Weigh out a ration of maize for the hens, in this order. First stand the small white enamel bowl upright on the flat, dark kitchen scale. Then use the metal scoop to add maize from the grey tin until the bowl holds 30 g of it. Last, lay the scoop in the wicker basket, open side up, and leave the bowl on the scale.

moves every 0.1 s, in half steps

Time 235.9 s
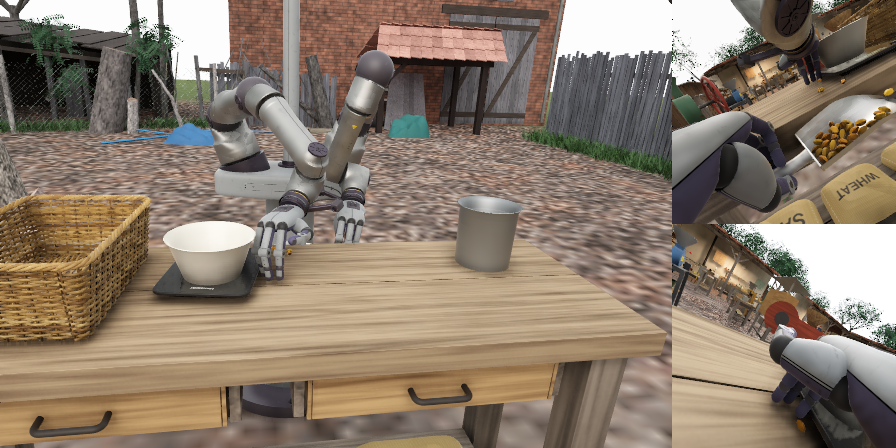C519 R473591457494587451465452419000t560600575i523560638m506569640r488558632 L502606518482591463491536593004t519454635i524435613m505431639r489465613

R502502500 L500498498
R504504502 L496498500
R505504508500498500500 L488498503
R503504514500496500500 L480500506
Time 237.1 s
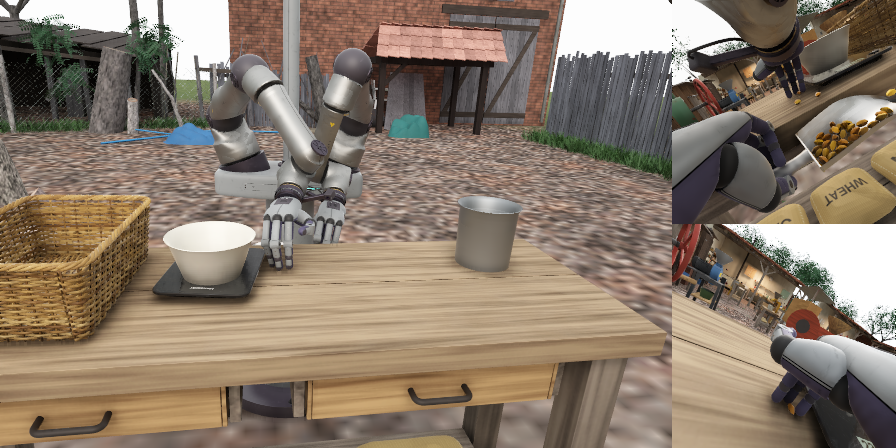C519 R476591470504589454480456413000t560600575i523560638m505570640r487560633 L489606516482592464491535593005t518453635i524434613m506430640r489464613

R505502536506478498500m500497499
R502502532506478500500r500499500 Lt503475487r500501500
R502504530506478500500r500501500 Lt502475487
R502504528506478500500m500499499r500499499
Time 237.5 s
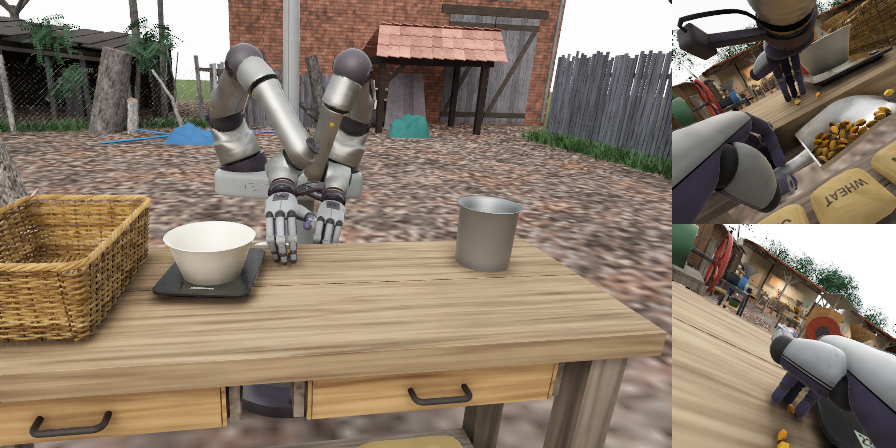C519 R477591478512590459497459409000t560600575i523560638m506570640r487559632 L489606516482591464491535593004t519454635i524435613m506431639r489465612

R500504522506482500500m500499500 Lt501475487
R499504516504488500500r500499500 Lr500498502
Lt500475487r500497503
R500504504
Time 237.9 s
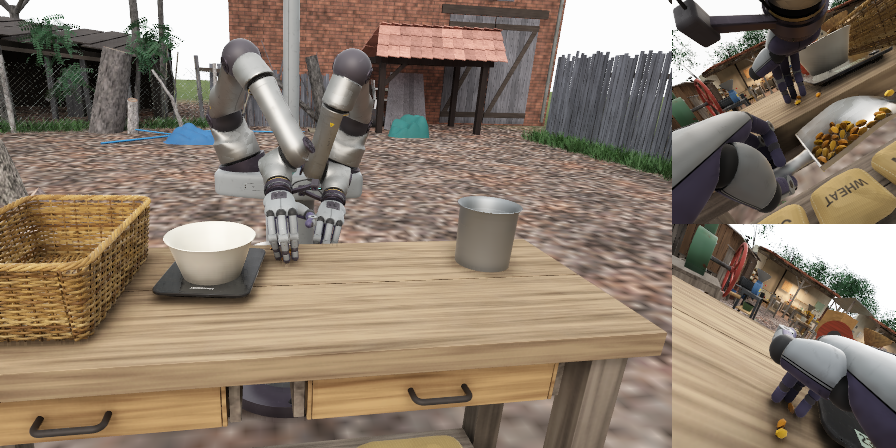C519 R477591481515591462504461408000t560600575i523560638m506571641r488558632 L489606516482591464491535593004t519454635i524435613m505431639r489465612

hold
hold
hold
hold
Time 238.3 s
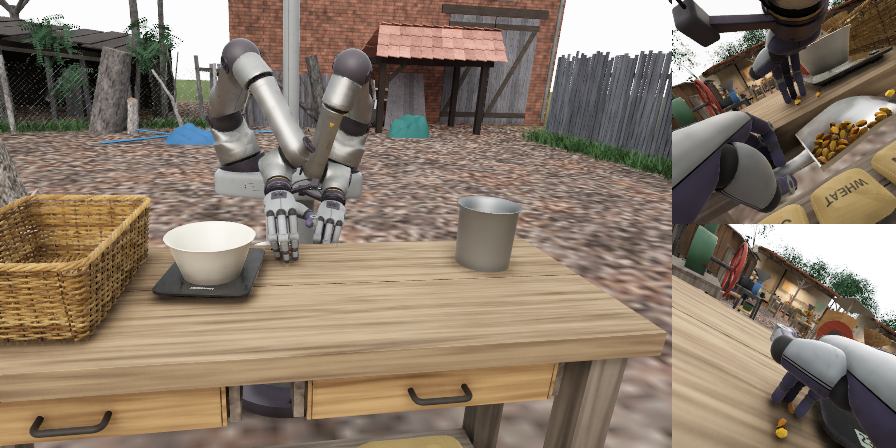C519 R477591481515591462504461408000t560600575i523560638m506571641r488558632 L489606516482591464491535593004t518454635i524435613m506431639r489465612

hold
R501504508502496500500
R501504516502490500500
R500504526502484500500
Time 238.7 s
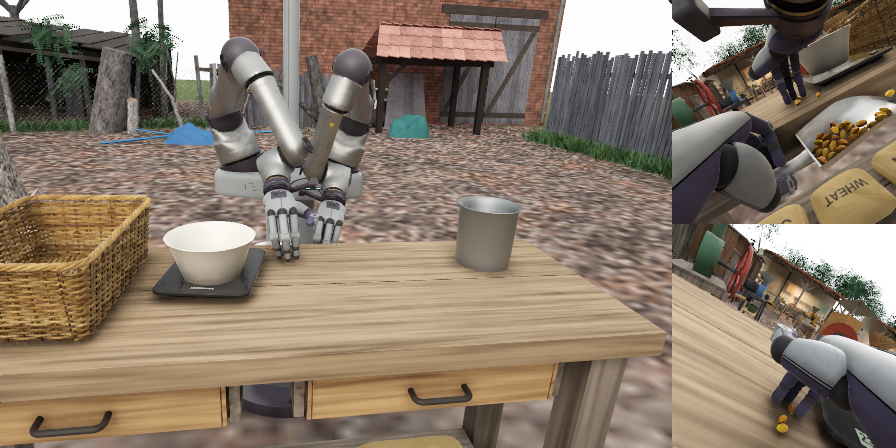C519 R477591483517591463508461408000t560600575i523560638m506571641r488558632 L489606516482591464491535593004t518454635i524435613m505431639r489465612

R498504532502480500500
R496504532504480500500m500497499
R494504531504480500500
R492504533502480500500
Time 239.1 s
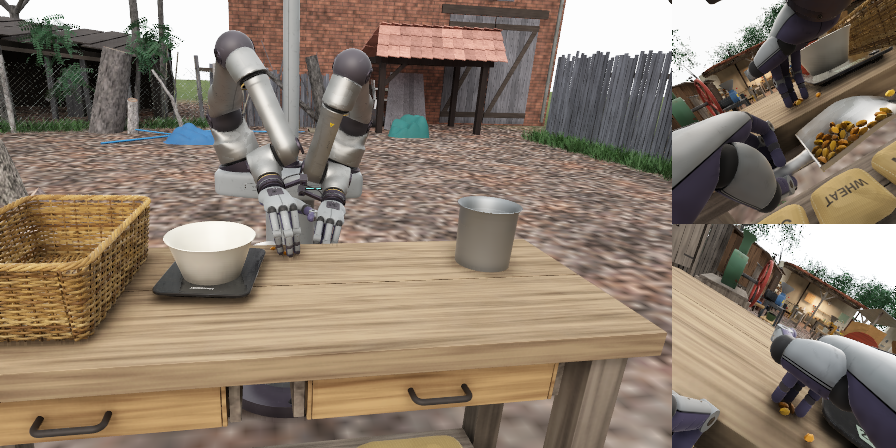C519 R477591490522592467522462410000t560600575i523560638m505571641r488558632 L489606516482591464491535593004t518454635i524435613m506431639r489465612

R492504533502480500500
R492504533502480500500
R493504535502482500500
R493504537502484500500
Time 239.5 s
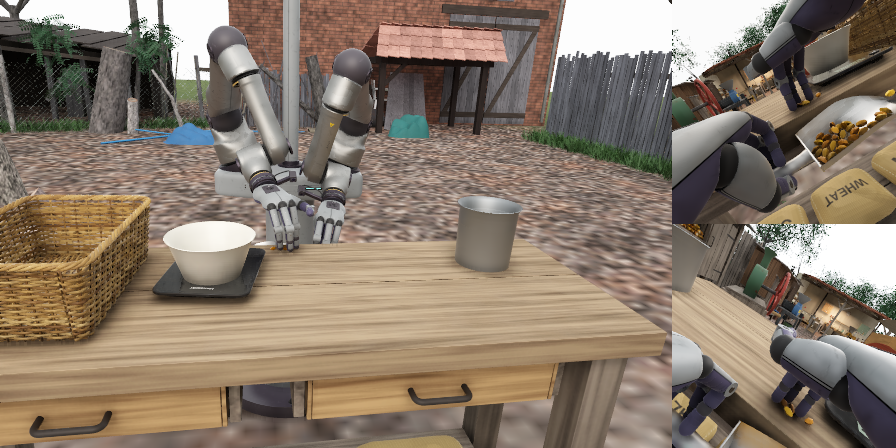C519 R475591498526592470535462414000t560600575i523560638m505571640r488558632 L489606516482591464491535593004t518454635i524435613m505431639r489465612

R493504537502486500500
R493504535502486500500
R492504533502488500500
R493504535502490500500
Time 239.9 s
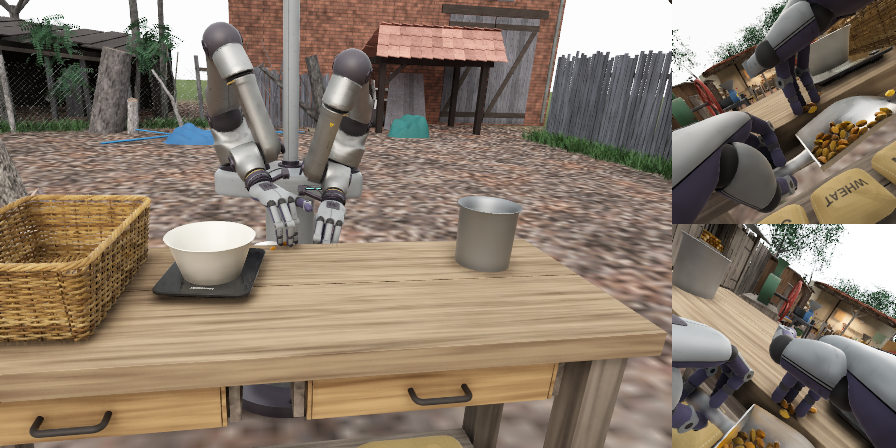C519 R474591505529592473542462418000t560600575i523560638m506571640r488558632 L489606516482591464491535593004t518454635i524435613m505431639r489465612

R492502533502492500500
R492500529502494500500
R494496521502496500500
R499486508
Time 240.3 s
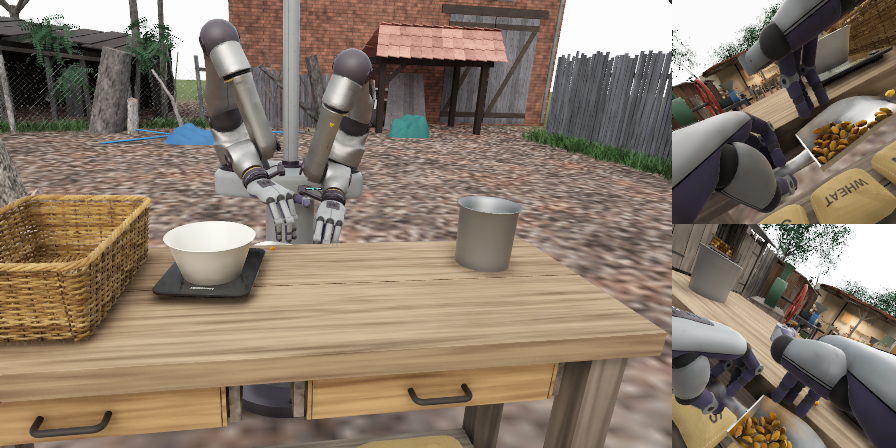C519 R473590511530592475546463419000t560600575i523560638m505568640r488558632 L489606516482591464491535593004t518454635i524435613m505431639r489465612

R502476496
R503474488
R503478488
R502488494
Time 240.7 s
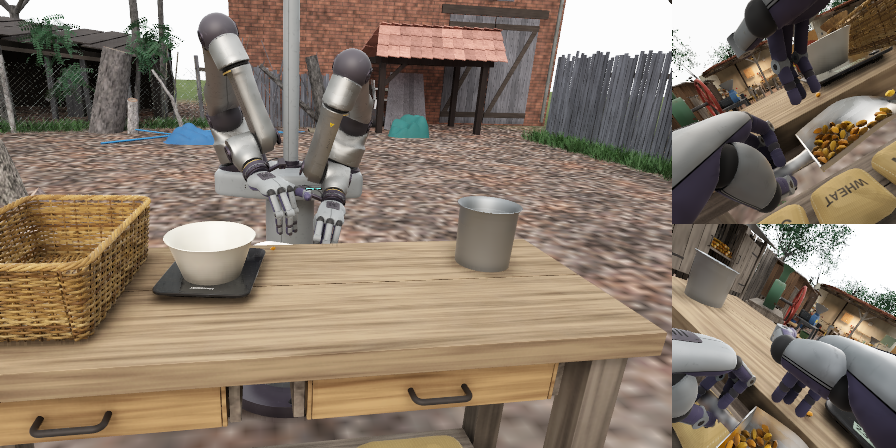C519 R473585509530592475546463419000t560600575i523560638m505568640r488558632 L489606516482591464491535593004t518454635i524435613m505431639r489465612

hold
R500500498
hold
R500500498
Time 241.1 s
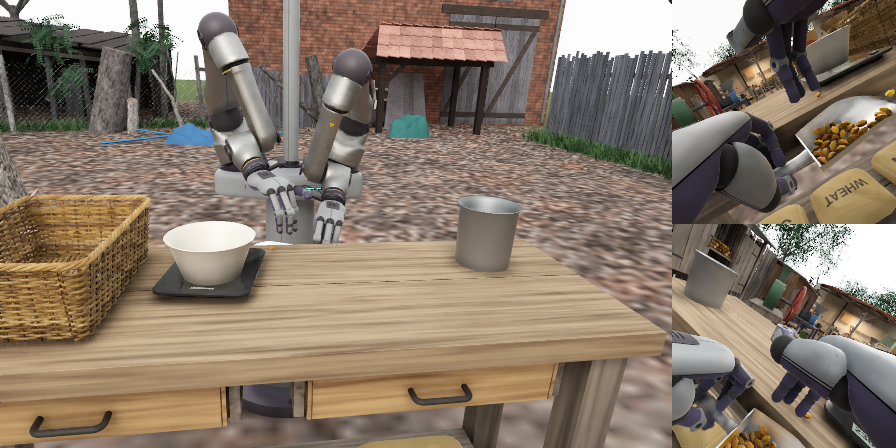C519 R473585509530592475546463419000t560600575i523560638m505568640r488558632 L489606516482591464491535593004t518454635i524435613m505431639r489465612

R495500486500504500500
R488500471500510500500
R480502453500516500500
R476502442498518500500
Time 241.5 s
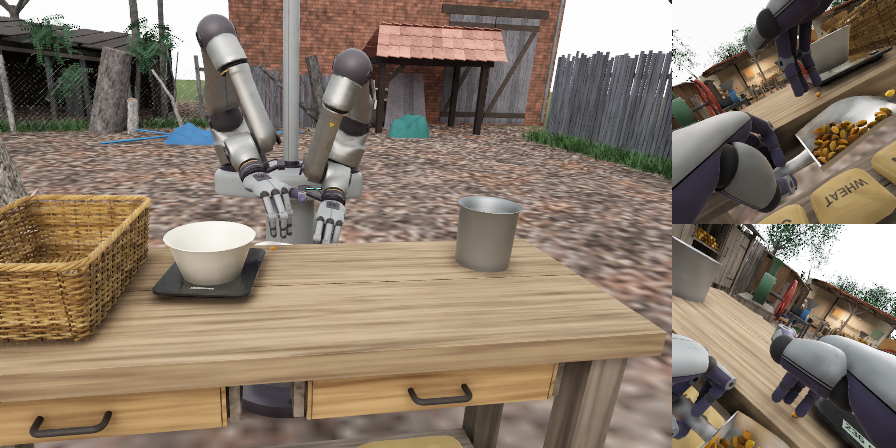C519 R470586501528592473539463415000t560600575i523560638m506568640r488558632 L489606516482591464491535593004t518454635i524435613m505431639r489465612

R476508444500520500500
R480516453500518500500
R488524471
R495526488498504502500
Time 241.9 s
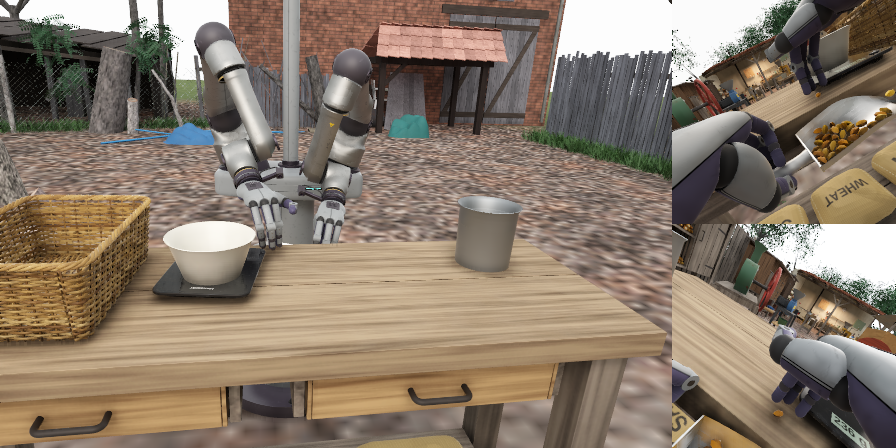C519 R466589492525592470530463412000t560600575i523560638m505568640r488558632 L489606516482591464491535593004t518454635i524435613m506431639r489465612

R501520508
R504512520500498500500
R504506528500494500500
R505504534502494500500
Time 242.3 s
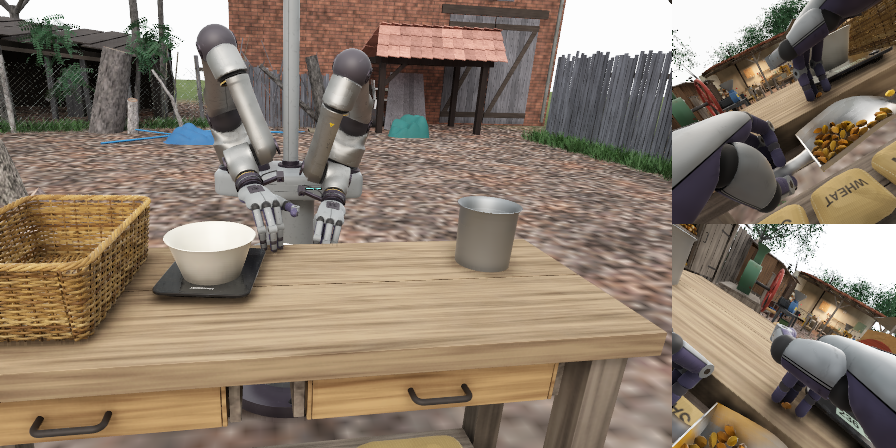C519 R467591496525592470532462413000t560600575i523560638m505571640r488558632 L489606516482591464491535593004t518454635i524435613m505431639r489465612

R505504536502492500500
R507504536502490500500
R507504534502490500500
R507504534502490500500
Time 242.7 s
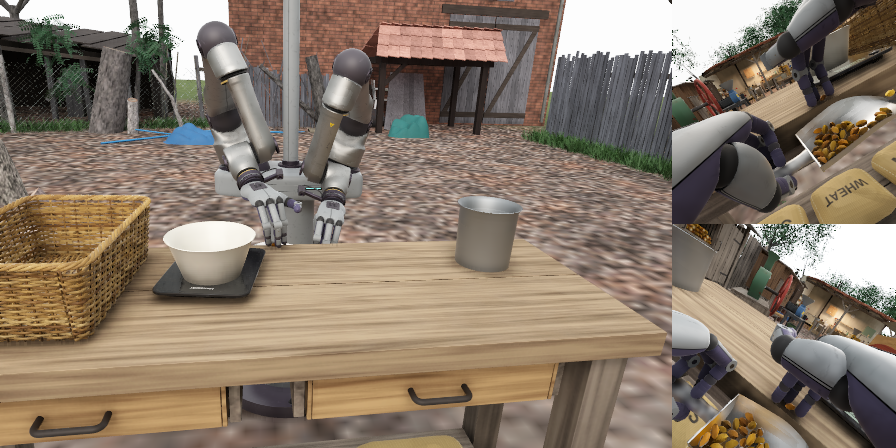C519 R468591504527592471537462415000t560600575i523560638m506571640r488558632 L489606516482591464491535593004t518454635i524435613m505431639r489465612

R502502532502490500500
R498502530502492500500
R496500526
R495494518502496500500
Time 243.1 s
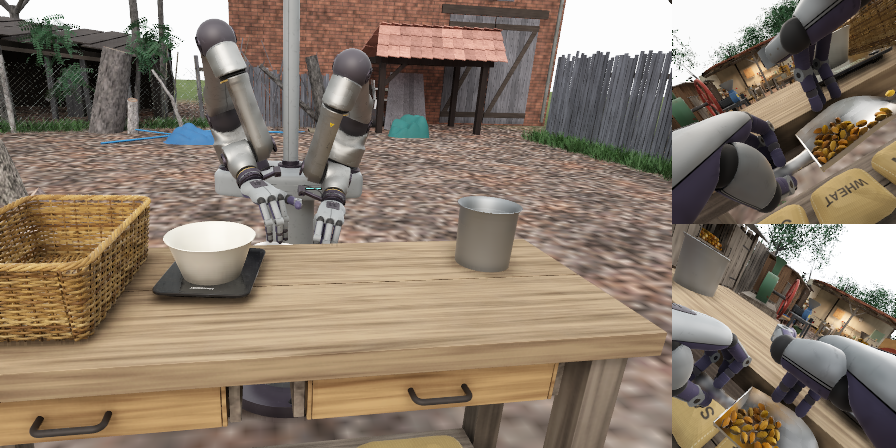C519 R468591510529592473541463417000t560600575i523560638m505569640r488558632 L489606516482591464491535593004t518454635i524435613m505431639r489465612

R498484504
R502476494
R505476490500500500500
R503480490
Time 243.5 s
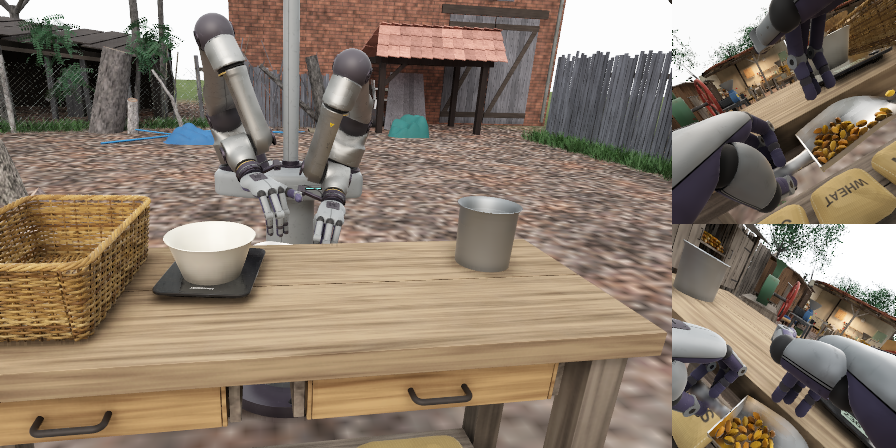C519 R468586509529592474542463417000t560600575i523560638m506568640r488558632 L489606516482591464491535593004t518454635i524435613m505431639r489465612

R502488494
hold
hold
hold
R496490498t506496505i501509500m500501498r499511502 L500500500
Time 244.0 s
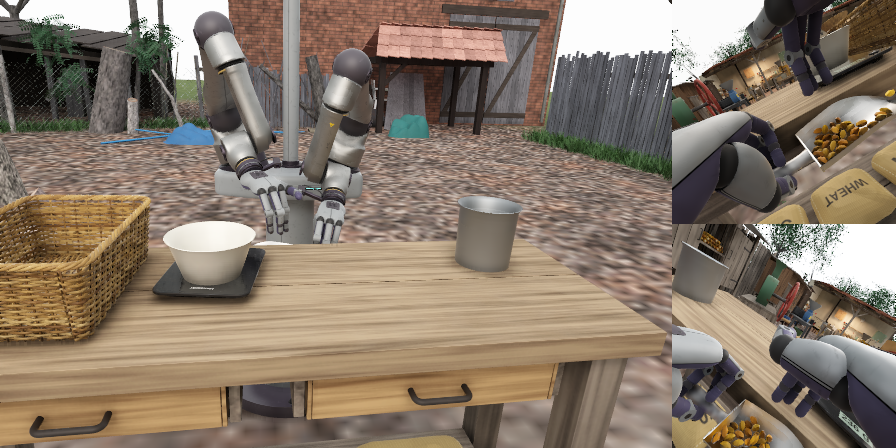C519 R468585508529592474542463417000t560600575i523560638m505568640r488558632 L489606516482591464491535593004t518454635i524435613m506431639r489465612

R490478497t512482521i501515500m500506498r499513501 L500500504
R477464490498498498500t506464539i501515500m500508499r499516501 L499498512
R462452481498496498500t481449548r499510500 L497496518
R441444466496494498500t447447540m500503500 L496488520500500502500
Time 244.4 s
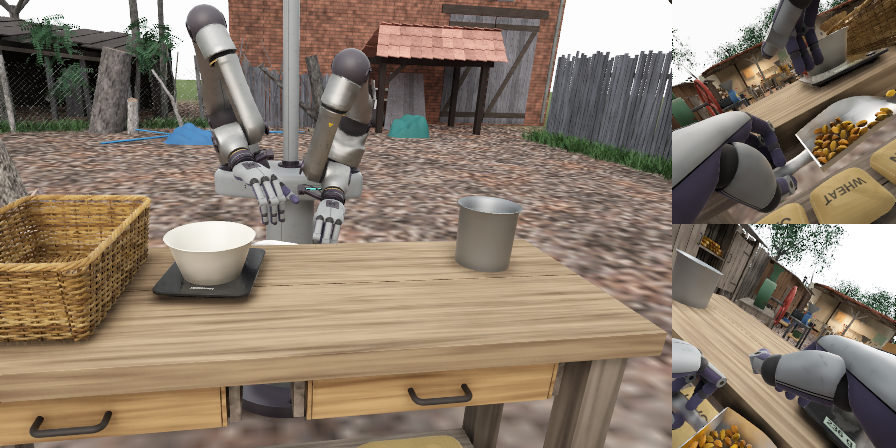C519 R465579506530592473543462418000t571574605i525575638m505575638r486574634 L489606518482591464491535593005t518454635i524434613m506430640r489464612

R422442456492492499500t452466522 L498478520
R404446455492492501500t470481507 L495462516502500504500
R393452458490492505500t490492501 L495450512502500506500
R383460465491492509500 L497440508502500506500
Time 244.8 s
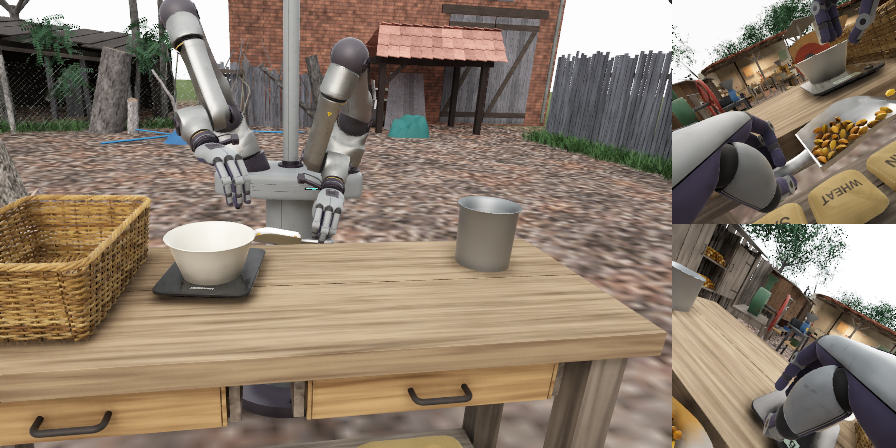C519 R444566496531590469548458423032t519529637i525577638m505577638r486577634 L488598522480591465490534594005t518454635i524434613m506430640r489464613

R378464473493494513500 L498432500
R378468483493496517500t498499500 L499426492502500504500
R375474491494498521500 L499422486502498504500
R376478499496500522500t499500500 L498426472
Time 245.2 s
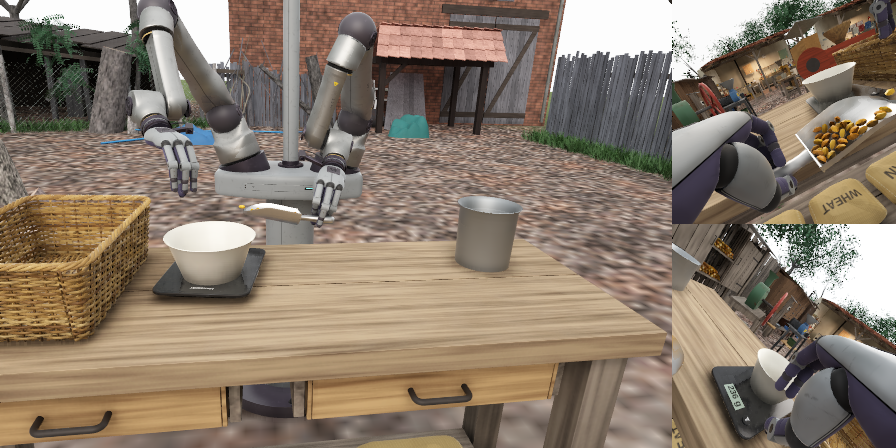C519 R416559491520592466556460427034t516526637i525577638m505577638r486577634 L487583520478591466488532594005t518454635i524434613m505430640r489464613

R376478505498500524500 L495432458502498500500
R375480514500502526500 L496438444t503476487r500499501
R379484519500504526500 L495448434500498500500
R391484520500504526500 L494454424500496498500t502475487
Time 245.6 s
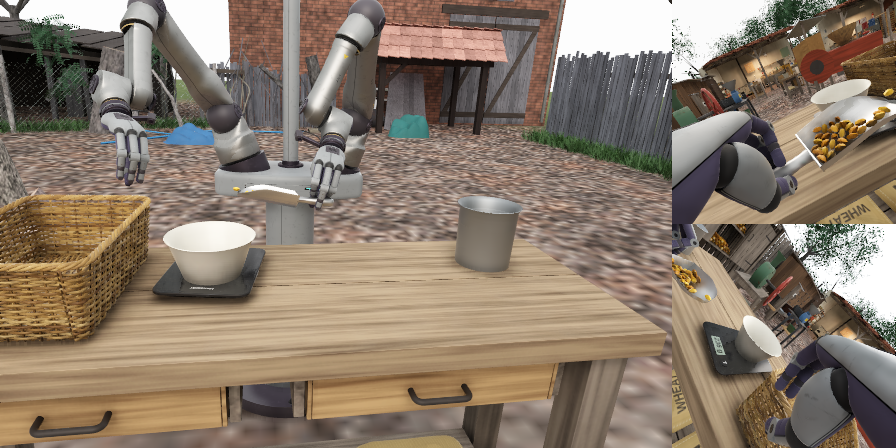C519 R388555494502594465561471427034t516526637i525577638m506577638r486577634 L486569509478592466487531594005t519454635i524434613m506430639r489465612

R409488519502504522500 L492462418502496498500r500498503
R435492515501504516500 L491470414502498498500t501475487r500497503
R461494511501502510500 L494478416502498496500t500475487r500496504
R480496506 L494482416
